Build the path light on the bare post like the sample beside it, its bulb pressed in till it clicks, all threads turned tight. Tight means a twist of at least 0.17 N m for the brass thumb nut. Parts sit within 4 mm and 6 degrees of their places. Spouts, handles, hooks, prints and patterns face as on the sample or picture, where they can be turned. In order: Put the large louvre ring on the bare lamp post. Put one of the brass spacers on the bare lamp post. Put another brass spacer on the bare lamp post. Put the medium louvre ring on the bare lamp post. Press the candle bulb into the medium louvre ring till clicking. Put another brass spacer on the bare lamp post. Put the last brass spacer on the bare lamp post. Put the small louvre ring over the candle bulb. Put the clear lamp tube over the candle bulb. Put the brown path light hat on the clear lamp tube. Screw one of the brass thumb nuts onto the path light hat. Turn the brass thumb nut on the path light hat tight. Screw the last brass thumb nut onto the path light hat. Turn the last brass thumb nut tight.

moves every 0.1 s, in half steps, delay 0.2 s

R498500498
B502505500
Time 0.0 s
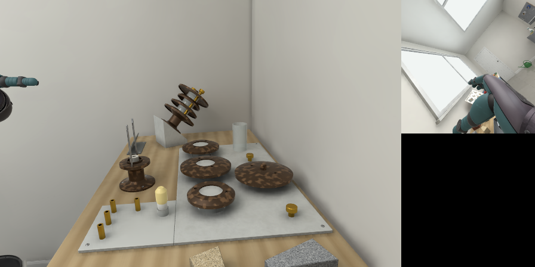C517 R409502367594486468465465413096t515488623i521606624m504606625r487607622l472604602e332444399

B505516500
B510532500
B515545500
B518552500
B517552499
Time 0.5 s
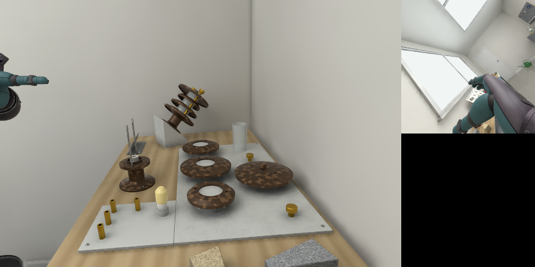C517 R415502376594486468465465413096t515488623i521606624m504606625r487607622l472604602e338444409

R500498496 B515545499
B510532500
B505515501
hold
hold
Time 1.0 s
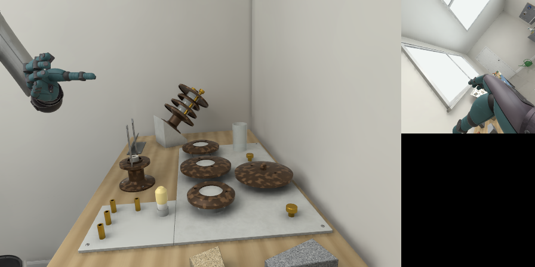C517 R428502394594486468465465413096t515488623i521606624m504606625r487607622l472604602e350444426

hold
hold
hold
hold
hold
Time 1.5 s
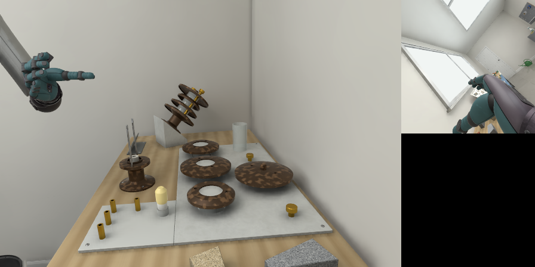C517 R427502393594486468465465413096t515488623i521606624m504606625r487607622l472604602e350444425

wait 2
Ri501500500m501500500r500484501l500495502
Ri502500500r500456492l502471507
Ri502500500m502500500r502438465l506442491
Rr503452448l507442463
Rr502478457l505467455
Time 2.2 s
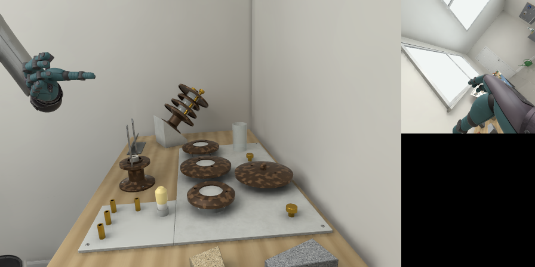C517 R427502393594486468465465413096t515488623i522605624m505606625r487574619l473586608e350444425

Rr501497480l501493467
Rr500500495l500500489
Rt500503501i501496501m500496500r500501496l500500495
R500502500500498504500t500512501i501485501m500488500
R504504504503494508500m500488500
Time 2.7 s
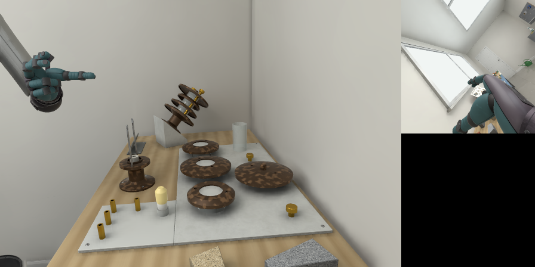C517 R427502393594486468465465413096t515488623i523605624m506606625r490540569l479539562e350444425

R511510507504488516500t500513500i500489500m500488500
R517514510505482524500t500511500i500489500m500488500
R521520512505478532500t500513500i500488500m500488500
R524522514504476536500t500513500i500489500m500488500
R526524515504474538500t500504500i499500500m500499500
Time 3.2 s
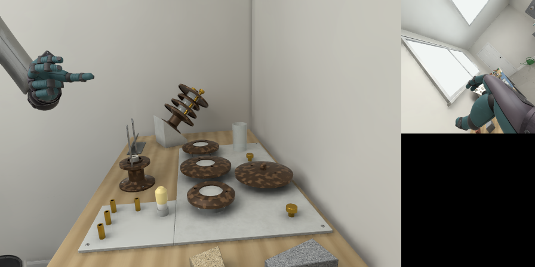C517 R430504394597496475475464410065t515506624i524585626m506587625r490540566l478539560e349440421

R528524517502472538500i500498500m500498500
R530524517500472540500t500499500i500498500m500499500
R530524517498472540500t500509499i500493499m500493499r500500498l501501498
R530524517496472541500t500501500i500499500m500499500r500500499l501500500
R530524517494472539500t500509499i500496499m500496499r500500499l500500499
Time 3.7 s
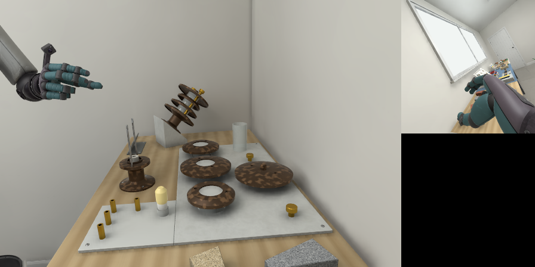C517 R436511399597525494504462407050t515513624i524577626m506580625r490540566l478539560e346434410

R530524517492472539500t500499500i500502500m500500501r500500501l500500501
R532524517490474537500m500499500
R532524517488474538500
R532526519486474538500
R532526519486472536500
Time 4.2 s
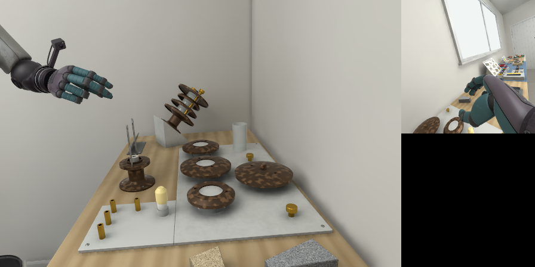C517 R443518404585552510533463413044t515518624i524576625m506577625r490540566l479539559e345430401

R534526518484472536500
R534526520482472534500
R535526522479472532500
R535528522479470530500
R537530524479468528500
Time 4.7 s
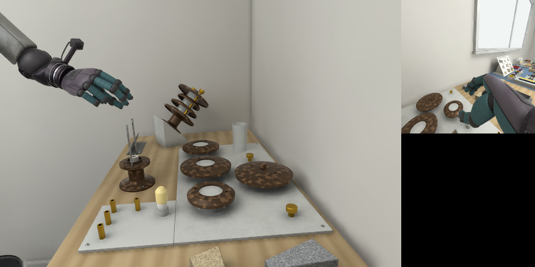C517 R450525409565574518559466427044t515517624i524577625m506577625r490540566l479539560e347430398

R539534524477466525500e529516527
R541536526476464523500
R541538530476464519500
R543538530478462516500
R544542532479460512500
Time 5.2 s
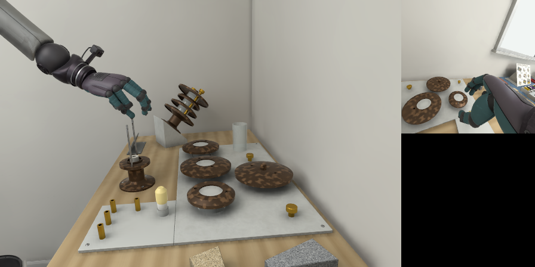C517 R458533414544588517581469450044t515517624i524577625m506577625r490540566l479539560e353433403

R546542531479458508500
R546544531481458506500
R544544533482456502500
R544546533484456500500
R546546533488454497500
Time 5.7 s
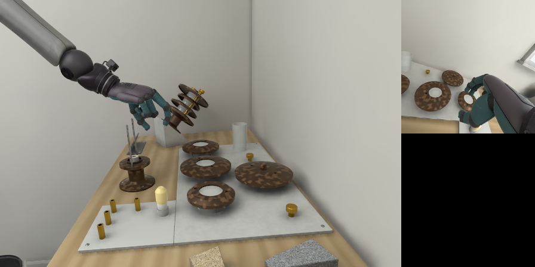C517 R467542421532594514594471482044t515517624i524577625m506577625r490540566l479539560e367439404

R546548533490454497500
R546546533492452497500
R546546535493452495500
R546546535493452495500
R546546535495454492500
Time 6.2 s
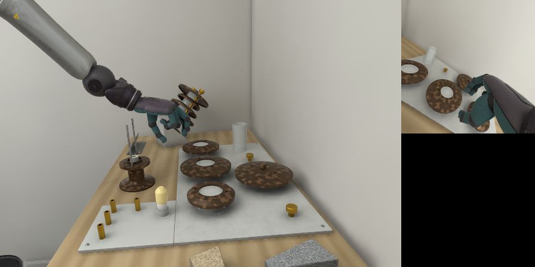C517 R477553429527595514594470518044t515517624i524577625m506577625r490540566l479539560e386447390

R546546533495454492500
R544544532497456492500
R539542528497460492500
R530538519497470494500
R517534512499482494500
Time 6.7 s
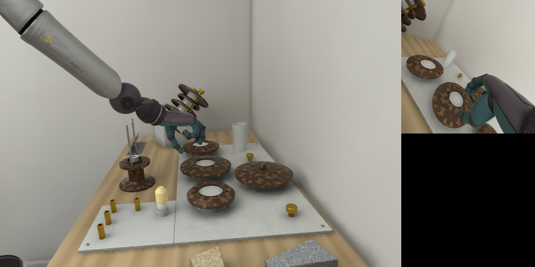C517 R487564436526595519581468550044t515517624i524577625m506577625r490540566l479539560e403465370

R507524505500490496500
R500512504502496498500
hold
hold
hold
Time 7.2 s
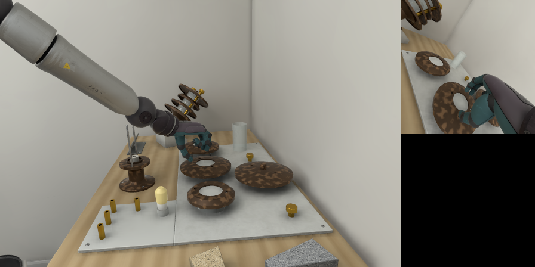C517 R491570439526594521574467559044t515517624i524577625m506577625r490540566l479539560e408474364

hold
R496498498
R494496499
R494496497
hold
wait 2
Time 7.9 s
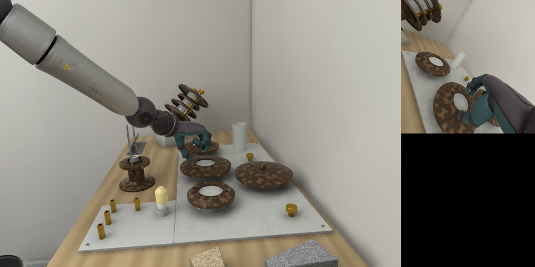C517 R491570439526594521574466559044t515517624i524577625m506577625r490540566l479539560e408474364

Rt499494500i497496500m498496500
Rt498488501i499496501m497496501
Rt498490501i500496501m498496501
Rt498489500i501496500m499496501
Rt498489499i500496500m500495500
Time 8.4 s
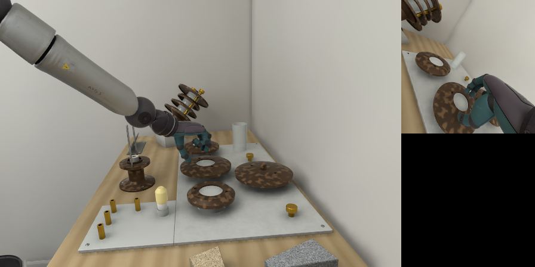C517 R491570439526594521574466559051t513507625i522573626m503573626r490540566l479539560e408474364

Rt498490499i500496500m500495500
Rt498491499i500496500m500494499
Rt498492499i500496500m500494499
Rt499492498i499496500m500494499
Rt499491497i499496500m501494499
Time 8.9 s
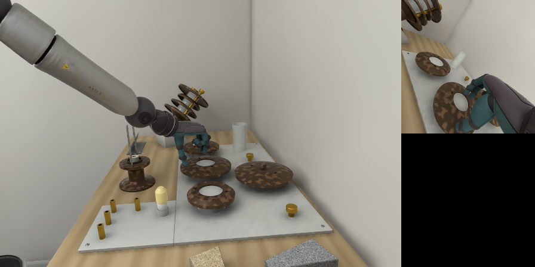C517 R491570439526594521574466559058t511492624i523567626m503565625r490540566l479539560e408474364

Rt499490496i499496500m501494499
Ri500495500m500494499
Rt499497499i500494499m500494498
R498500500i500494498m500494498
R500510500i499493498m501495498
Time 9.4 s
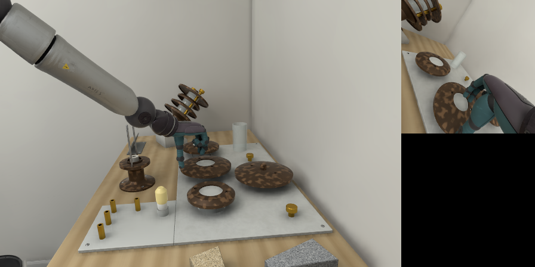C517 R491570439526594521574466559062t509481620i522560626m504555624r490540566l479539560e408474364

R504522500t500499500i499494499
R504530498500502500500i499495499
R502532498i500496499m500499500
R496530496
R496524496
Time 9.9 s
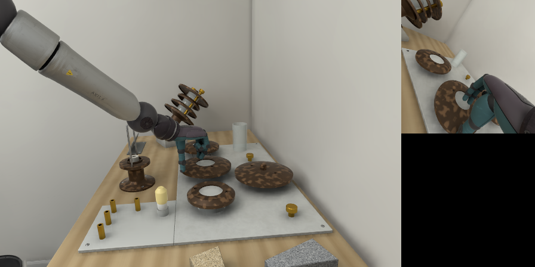C517 R492574439526594521574467558055t509480620i521551623m505550622r490540566l479539560e409477365

R496514496
hold
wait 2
Ri499499499
Rt502512505
Rt502511504i499498499
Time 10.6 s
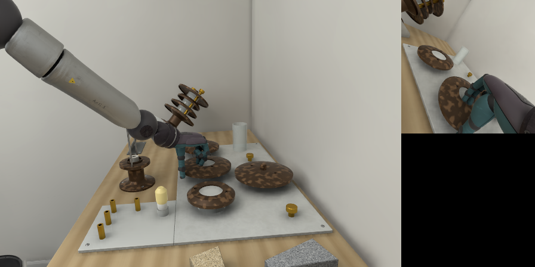C517 R491578438526594521574466558054t509480619i521550623m505550622r490540566l479539560e410479365

Rt503521506
Rt503521505
Rt503521504i501496499m499499499
Rt503522504m499496497
Rt503522503m500493496
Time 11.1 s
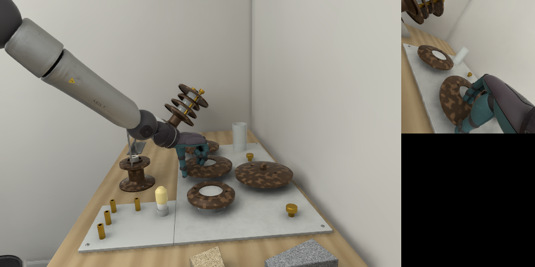C517 R491578438526594521574467558047t512491624i520553624m504553623r490540566l479539560e410479365

Rt502522503i500492497
hold
hold
R498486498
R496472498
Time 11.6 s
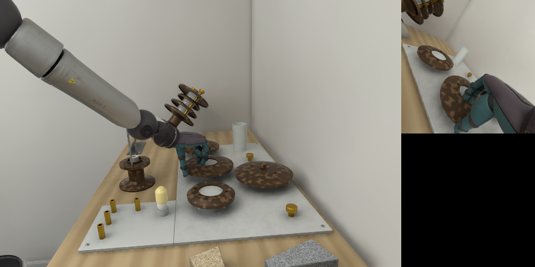C517 R491578438526594521574466558046t514493624i522554625m504554624r490540566l479539560e410479365

R492450499
R482434498500504500500
R464416498500510498500
R445404496500514498500
R431398497500516498500
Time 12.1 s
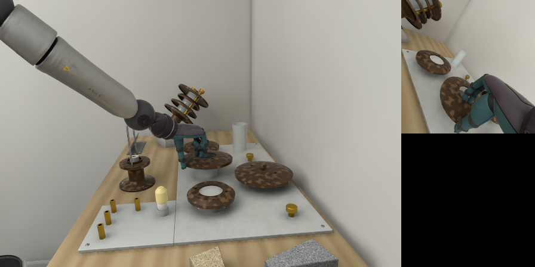C517 R489568438527594520575467557045t514494624i523554625m504555624r490540566l479539560e406470367

R425394494500518498500
R423396494500520498500
R421396494500520498500
R415402493500522498500
R409408494500522500500
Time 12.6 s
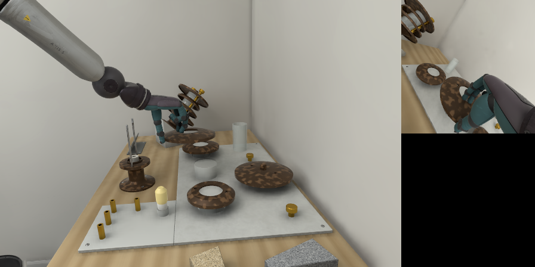C517 R474547437530594516582466546045t514494624i523554625m504555624r490540566l479539560e385444380

R399422493500522498500
R391434494500522498500
R383458493498520498500
R379476493498520500500
R387494492498518500500
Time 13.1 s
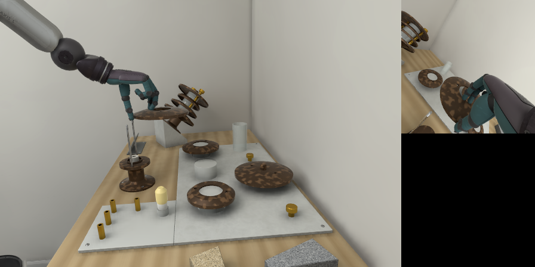C517 R453531436534593511588464532045t514494624i523554625m504555624r490540566l479539560e355430391

R401504493500516500500
R431516493
R459522494
R483518496498502500500
R494510499
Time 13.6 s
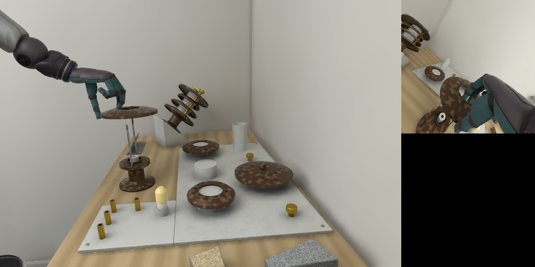C517 R434532434535593508590464523045t514494624i523554625m504555624r490540566l479539560e341427391

hold
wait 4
R500498498
hold
hold
R500498498
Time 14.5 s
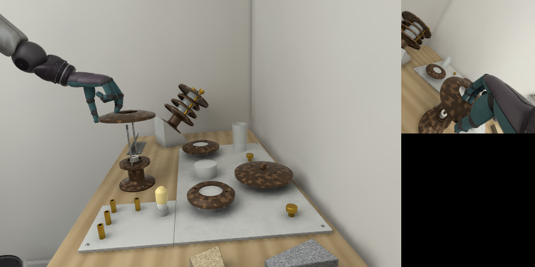C517 R434533434535594507591465523045t514494624i523554625m504555624r490540566l479539560e342427392

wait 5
R500508496504496498500
R499518494506492497500
R499528492508490497500
R499526494510490497500
R498524496
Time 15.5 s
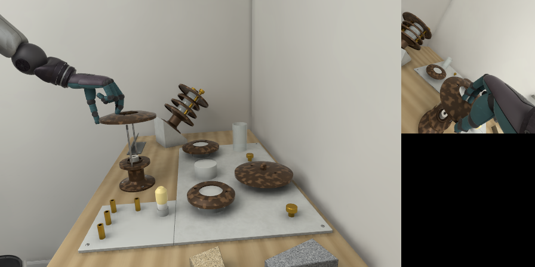C517 R434535434535593509590464525045t514494624i523554625m504555624r490540566l479539560e345428392

R498518498
R496516500
R496512500
R498508498
hold
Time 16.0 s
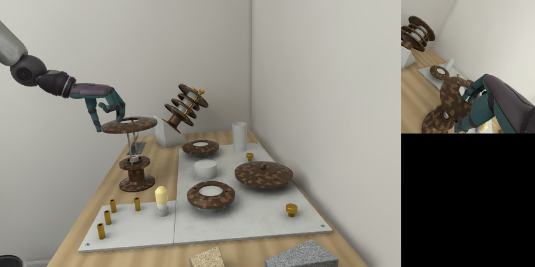C517 R434540434536592514588462527045t514494624i523554625m504555624r490540566l479539560e350429394

hold
hold
R498512498
R498532498
R498558498
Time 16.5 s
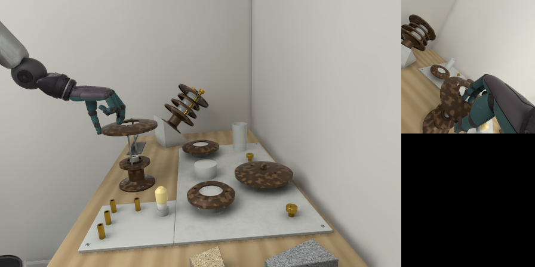C517 R434541434536592514588462527045t514494624i523554625m504555624r490540566l479539560e351430394

R498574498
R498584498
R498586498
R498584498
R498580498
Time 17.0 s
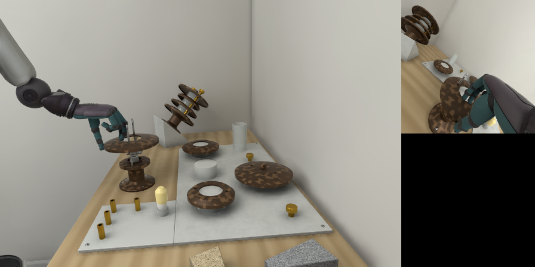C517 R434557434536592514588462527045t514494624i523554625m504555624r490540566l479539560e365437404

R498564498
R498546498
R498524498
hold
hold
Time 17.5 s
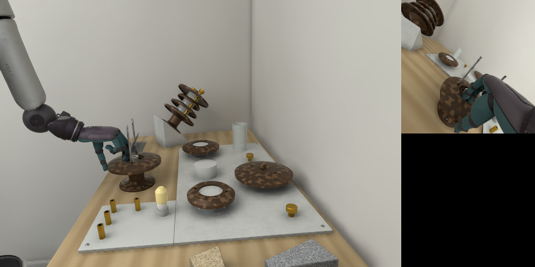C517 R434570434536592514588462527045t514494624i523554625m504555624r490540566l479539560e376447411

hold
Rt497495499i500504501m500504500
Rt496487495i500504500
Rt496482493m500504500
Rt497482491i500504500m500504500
Rt499492496i500504500m500505500
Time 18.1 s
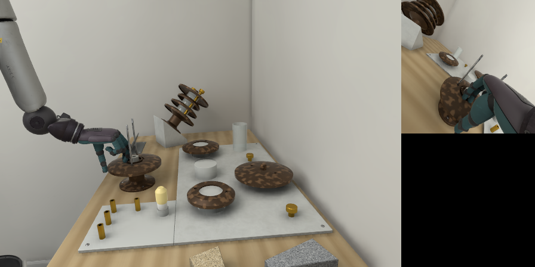C517 R434571434536592514588462527055t511486622i522556625m504557624r490540566l479539560e376448411

Rt500499500i500504500m500505500
Rt501504502i501505500m500505501
Ri502505501m499503502
Ri502504502m499500502
Rt500503502i501500501m499496501
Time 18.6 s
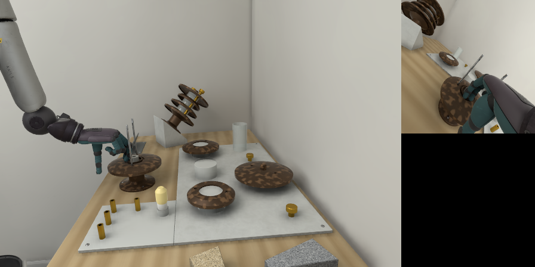C517 R434571434536592514588462527067t510478619i523559624m504562623r490540566l479539560e376448411

R500500498500500502500t500504502m500496500
Ri499497500m500497501
Rt500499500i498496500m501499501
Ri497494498m500502500
R498500498i498493497m501504499
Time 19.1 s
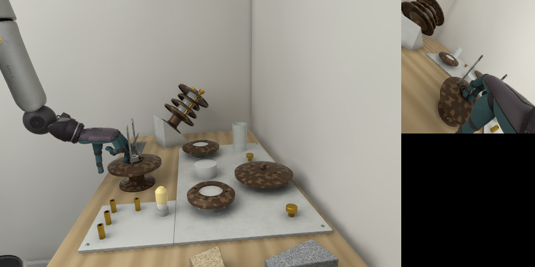C517 R434570434535592514589462527062t510481620i524561625m503557624r490540566l479539560e376447411

R498492498t500498499i499495498m500503500
R498478498i500496498m500501500
R498462498t500499499i501502500
R498454498t499500500i500504502m500499501
R496464498i499503502
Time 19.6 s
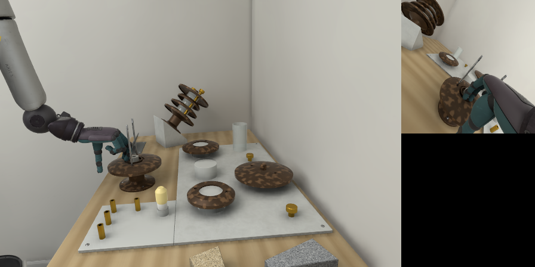C517 R434568434535593514589462527064t510478619i522554623m504560624r490540566l479539560e373445409

Rt499501501i499502501
Rt499500500i499501501
hold
hold
R500482498t506520506i503511500m503511500
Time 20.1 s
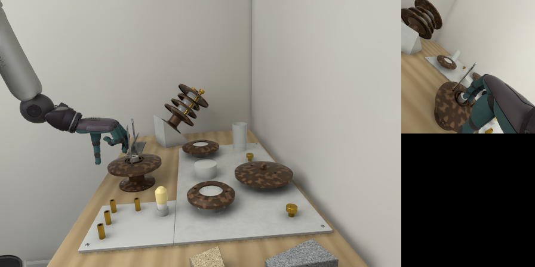C517 R434563434535593514589463527065t509479619i521559626m504559625r490540566l479539560e370441407

R500464498
R498434498t505520504
R496412498t502514501i501504500
R498388496t501511500m500501500
R498380484500504502500t500510500
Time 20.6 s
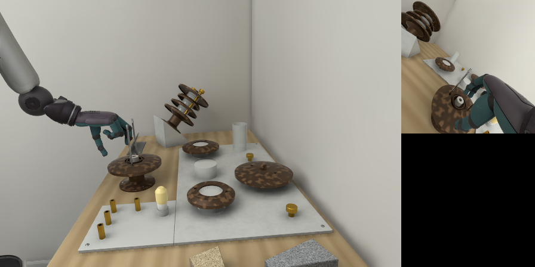C517 R434554434535593514589462527053t515502625i524570626m506570625r490540566l479539560e362436402

R503402451501512506500t500511500
R505438417501522512500t500512500
R510492390502528518500t500502500i500499500
R511532382502532520500t500505499i500497499m500498499r500500499l500500499
R512564386504534520500t500506500i500500499m500501500r500500501l501500500
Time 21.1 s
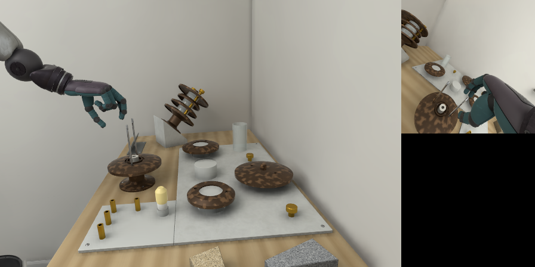C517 R435537423531594512593467517038t515517625i524571626m506571625r490540566l479539560e345427388

R510580390504534520500t500506500i500499500m500499500r500500499
R511586394506534517500t500508499i499498500m500497500r500500498l500500498
R509590396506532517500t500501500i500501500m500501500r500500499l500499500
R509590398508532517500i500502500m500502500r500500501l500500501
R508590403508530517500
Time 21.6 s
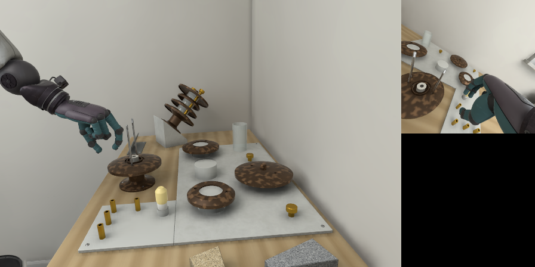C517 R437553399519598509598481492028t515525624i523568625m506568625r490540565l479539558e359431388

R507584413508528515500
R506576423505524512500
R502560447505516508500
R501546468502510504500
R499526486
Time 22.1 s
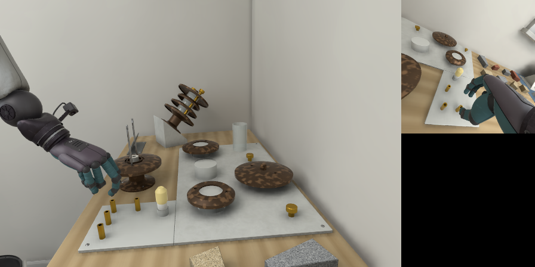C517 R439571381511599511596493473033t515523625i524571625m506571625r490540566l479539560e377439383

hold
hold
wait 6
R496508502t500506500i500496500m500495500
R497518506
R497530508i500496500m500495500
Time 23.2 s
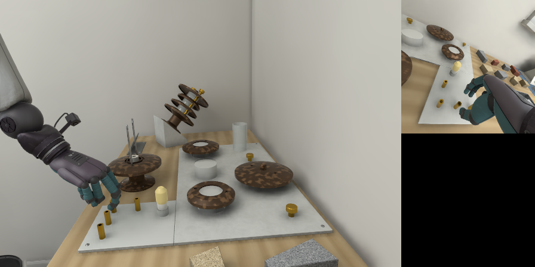C517 R439575380510599511595493471032t515523625i524571625m506571625r490540566l479539560e381442383

R497536508t500505500i500496500m500495500
R496536504t500504500i500496500m500495500
R496530502t500504500i500496500m500495500
Rt500505500i500495500m500495500
R498506498t500505500i500495500m500495500
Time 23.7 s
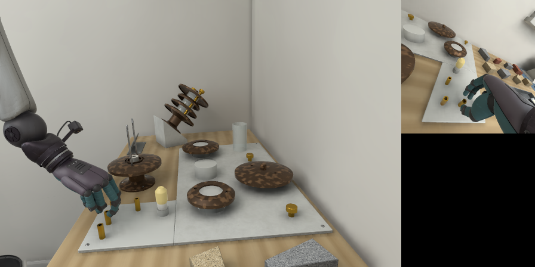C517 R438581382510599511595494471016t515531625i524564625m506562625r490540566l479539560e388447384

Rt500505500i500495500m500495500
Rt500505500i500495500m500495500
Rt499500500i500495500m500495500
Rt500504498i499499499m500499499
Rt501509497i499498499m500498498r500500498l500500498
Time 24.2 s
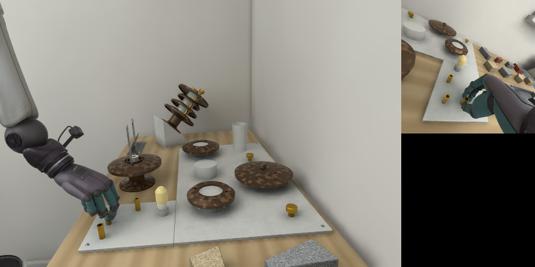C517 R438583382510599511595493471005t515536625i524558626m506556626r490540566l479539560e389448384

Rt501514495i499497498m500497497r500500497
Ri499495498m499495498l501500497
Ri499494498r500500497
Rt501510497m499494498r500500497l501501497
R498496498r500500497
